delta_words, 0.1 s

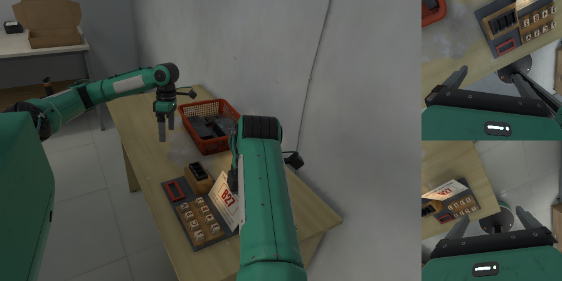R 102 500 424, 0 100 0, 24 0 -97, 110. L -130 576 829, 0 97 -23, -13 -22 -97, 110. Camera 780, 3 59 81, 100 -5 0

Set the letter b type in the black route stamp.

R right 0 tipaway 0 L right 35 down 24 near 37 tipnear 1 cw 9 tipright 2
